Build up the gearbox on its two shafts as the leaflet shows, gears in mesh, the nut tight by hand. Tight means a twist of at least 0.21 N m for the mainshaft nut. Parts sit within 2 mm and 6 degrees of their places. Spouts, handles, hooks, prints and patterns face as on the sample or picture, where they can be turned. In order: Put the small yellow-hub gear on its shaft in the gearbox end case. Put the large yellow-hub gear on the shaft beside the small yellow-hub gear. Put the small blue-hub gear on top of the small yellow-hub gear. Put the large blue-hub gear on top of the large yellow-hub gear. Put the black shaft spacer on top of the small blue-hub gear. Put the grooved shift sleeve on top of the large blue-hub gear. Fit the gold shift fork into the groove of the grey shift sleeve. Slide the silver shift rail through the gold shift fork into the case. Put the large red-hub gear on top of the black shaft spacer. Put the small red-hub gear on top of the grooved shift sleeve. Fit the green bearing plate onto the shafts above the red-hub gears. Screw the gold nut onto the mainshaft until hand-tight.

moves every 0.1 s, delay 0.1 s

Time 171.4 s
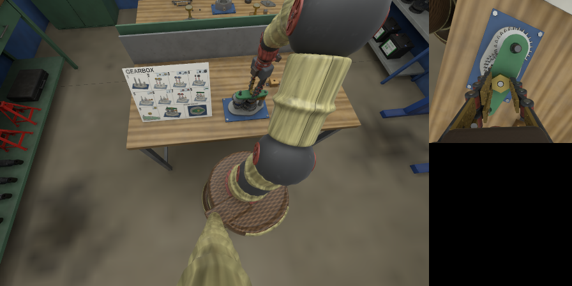C569 R551670389499600500448499585031e540537307

R499499499500553500500
R500499499500553500500
R500499499500553500500
R500499499500554500500
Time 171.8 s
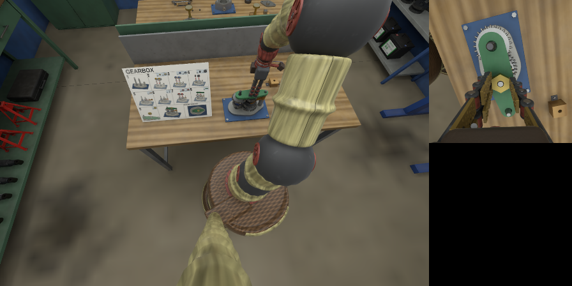C569 R550670389499600500517500598031e540537307

R500499499500554500500
R500499500500553501500
R500499500500553501500
R500499500499554501500
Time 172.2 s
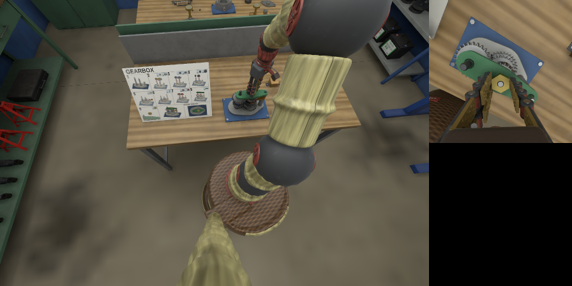C569 R551670389499600501583500556031e540537307

R500499500499554501500
R500499500500553501500
R500499500500553501500
R500499499500554501500
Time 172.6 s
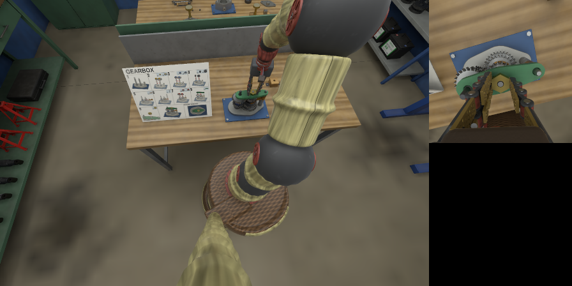C569 R551671389500600500598500479031e540537307

R500499499500554501500
R500499499500553501500
R500499499500553501500
R500499499500554500500
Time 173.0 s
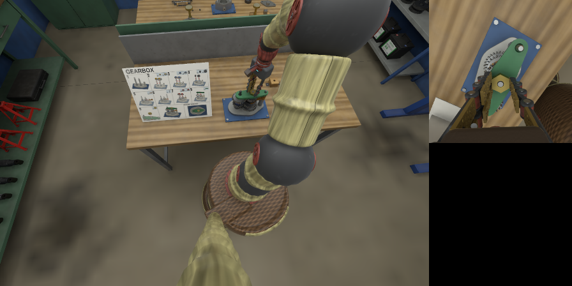C569 R550671389499600500552500415031e540537307

R500499499500554500500
R500499499500553500500
R500499499500553501500
R500499499500553501500
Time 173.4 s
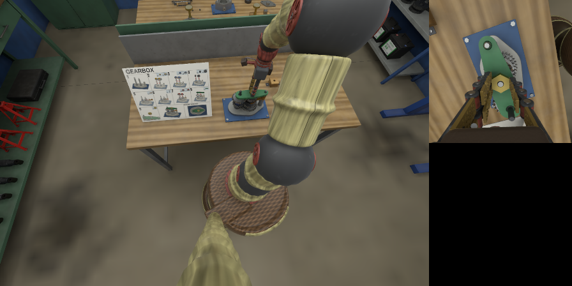C569 R550671389500600500474500403031e540537307

R500499499500553500500
R500499499500554500500
R500499499500554500500
R500499499500550501500
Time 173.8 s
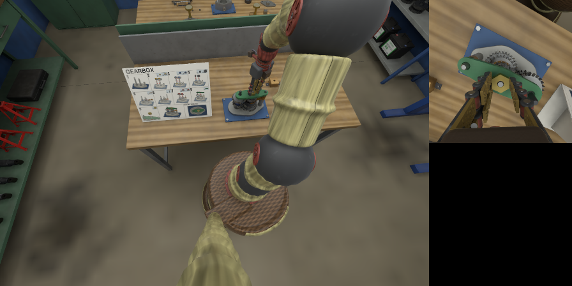C569 R550671389499600501413500452031e540537307

R500499499500531501500
hold
R500499499500502501500
hold
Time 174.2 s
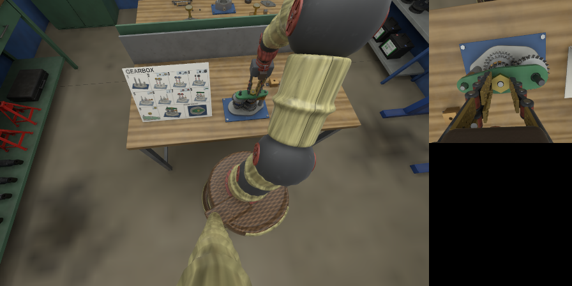C569 R551671389500600501400500497031e540537307

hold
R500499499500500501512
hold
hold
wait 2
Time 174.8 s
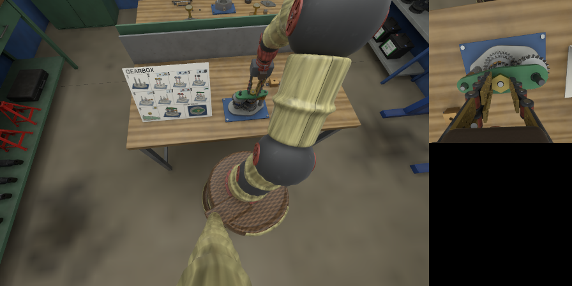C569 R551671389500600501400500498031e540537307

hold
hold
hold
hold
R500498499500479499500
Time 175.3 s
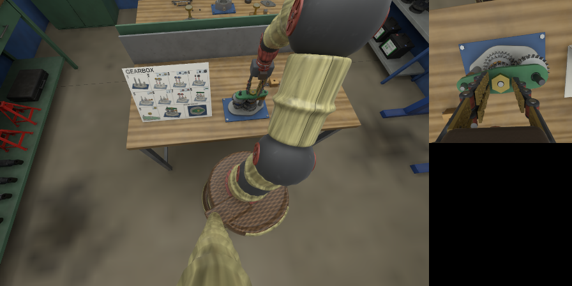C569 R551671389499600501400499498043e540537307

R500498499500457499500
R499498498500450500500
R499498498500450500500
R500498498501449500500
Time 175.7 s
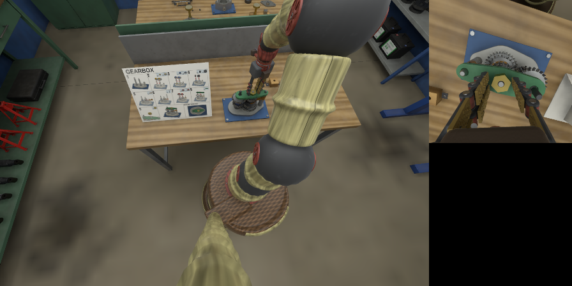C569 R551671389499600500413499450043e540537307

R500498499501449500500
R499499499500450500500
R499499499500450500500
R500498499500450500500
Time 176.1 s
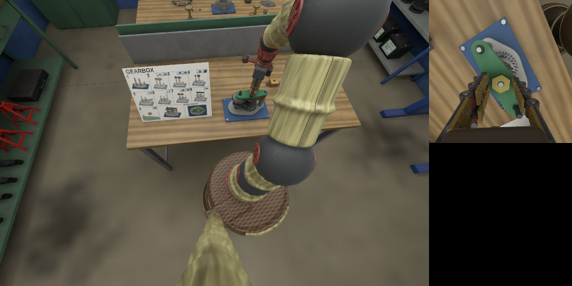C569 R550671389499600500472500404043e540537307

R500498498501450500500
R500498498501449500500
R500498498500449499500
R500498499500450499500
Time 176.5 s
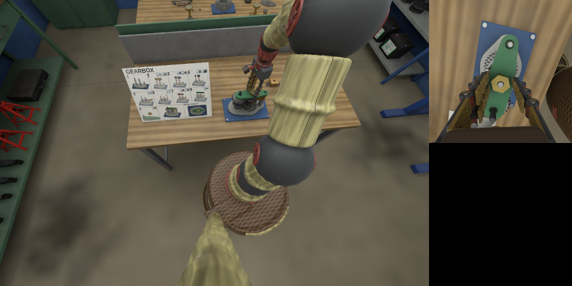C569 R550671389499600500546501411043e540537306

R499499499500450500500
R499499499501450500500
R500498499501450500500
R500498498500449500500
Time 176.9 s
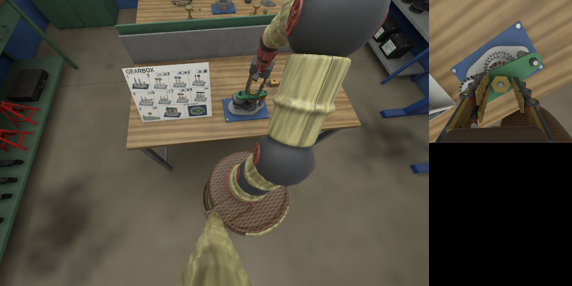C569 R550671389499600500595501467043e540537307

R500498499500449500500
R500499499501450500500
R500499499501450500500
R499498498501450499500
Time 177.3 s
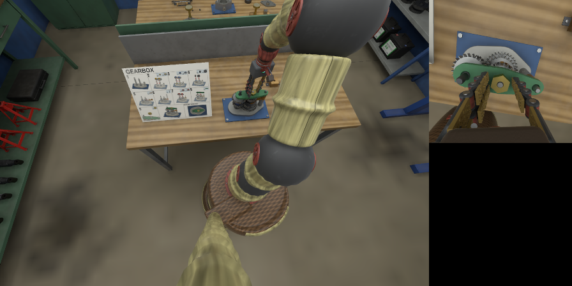C569 R551671389499600500591501542043e540537307

R499498499500453499500
R500498499500470500500
R500498499
hold
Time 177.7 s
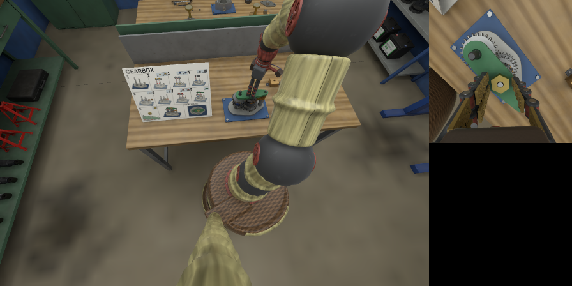C569 R551671389499600500548500587043e540537307

hold
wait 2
R500499499500500500460
R500499499500500500460
R500498498500500500460
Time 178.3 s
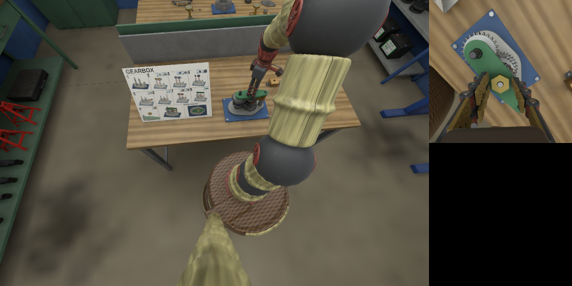C569 R551671389499600500548500588043e540537307

R499498498
R499498499501500499460
hold
R500498499500500500500
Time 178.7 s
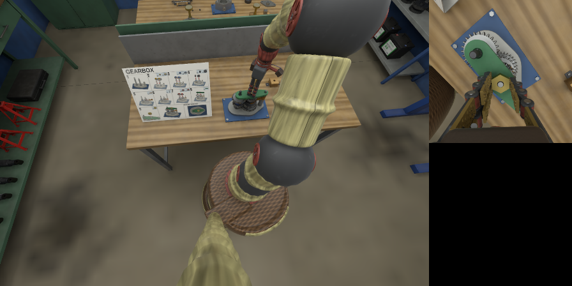C569 R550671389499600500548500588032e540537307

hold
hold
hold
R500498499500523500500
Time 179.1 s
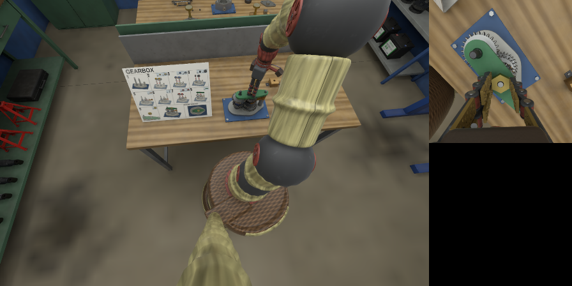C569 R551671389499600500548500588031e540537307

R500499499500546500500
R500499499500554500500
R500499499500554501500
R500499499500555501500
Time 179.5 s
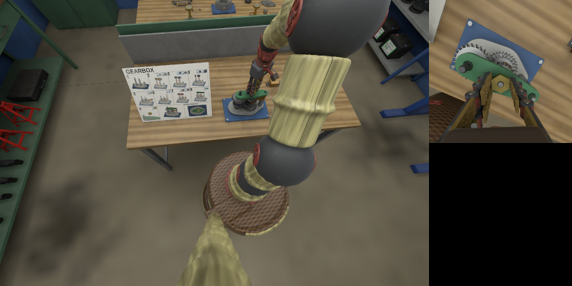C569 R551671389500600500586500551031e540537307

R500499499500555501500
R500499499500555501500
R500499499500555501500
R500499499500555501500
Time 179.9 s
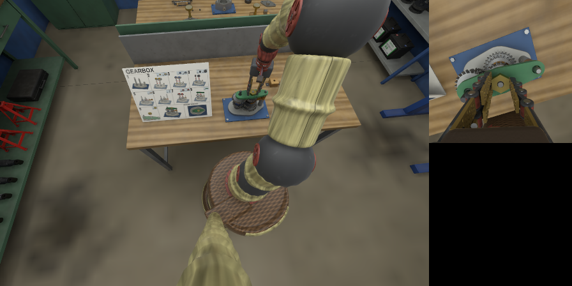C569 R551671389500600501596500471031e540537307

R500499499500555501500
R500499499500555501500
R500499499500555501500
R500499499500555501500
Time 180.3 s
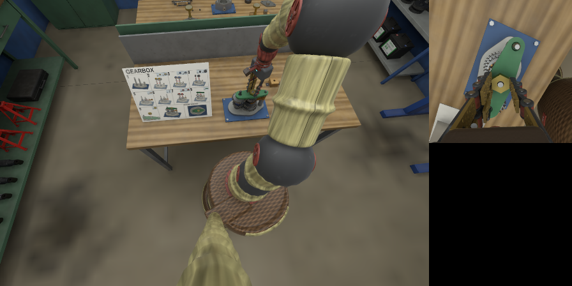C569 R551671389500600500543500410031e540537307

R500499499500554501500
R500499499500554501500
R500499499500555501500
R500499499500555501500
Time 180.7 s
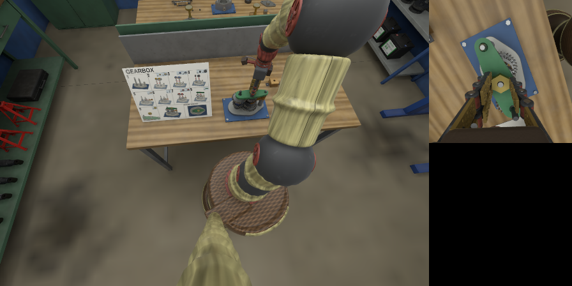C569 R551671389500600500464500407031e540537307

R500499499500555500500
R500499499500555500500
R500499499500551501500
R500499499500532501500
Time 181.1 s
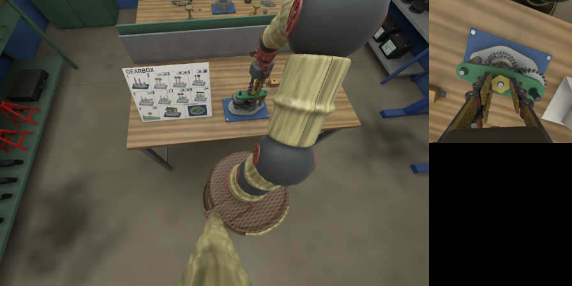C569 R551671389500600500407500464031e540537307

R500498499500512500500
R500498500500504500500
hold
R500498500500502500518
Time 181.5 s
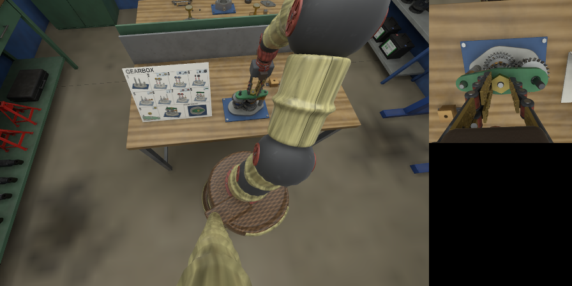C569 R550671389499600500401499490032e540537307

hold
hold
hold
hold
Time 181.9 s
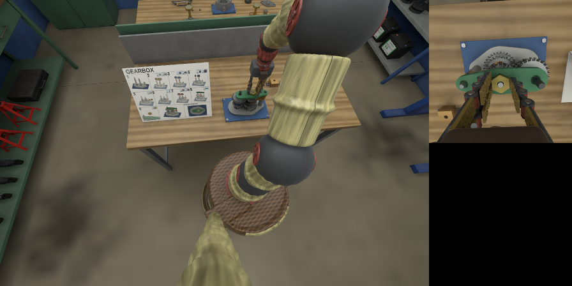C569 R550671389499600500400499490035e540537307

hold
hold
R499499498
hold
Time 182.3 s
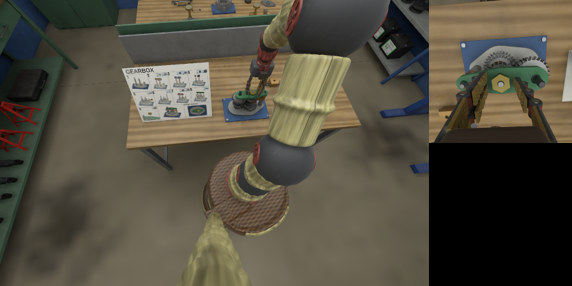C569 R551671389499600500400499491050e540537307

hold
hold
R500491499
R500483499
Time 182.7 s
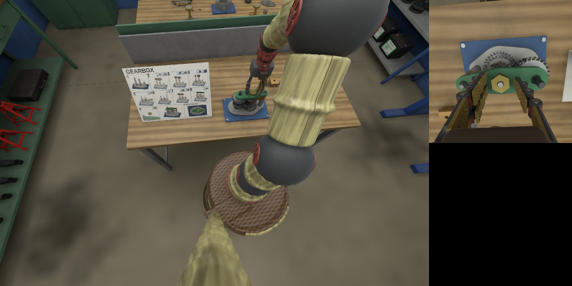C569 R550671389499600500400499491050e540537307

R500473498
R500467498
R500463498
R499465499
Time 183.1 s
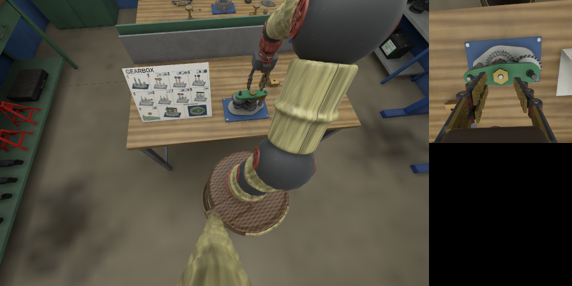C569 R551659389499600500400499491050e539534302

R499472499
R500480499
R500489499
hold
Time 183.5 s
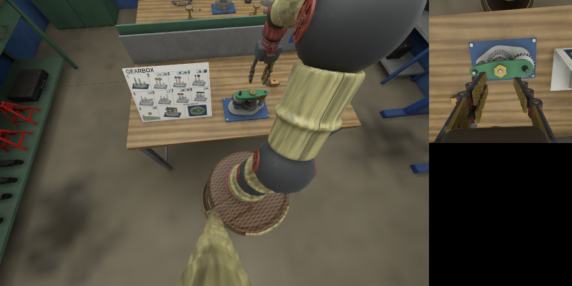C569 R551649389499600500400499491050e538532296

hold
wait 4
R499499498
hold
hold
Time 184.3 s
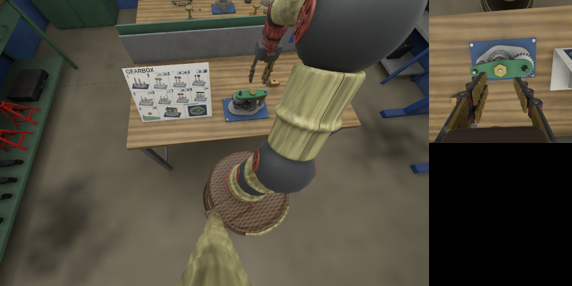C569 R550649389499600500400499491050e538532296

hold
hold
hold
hold
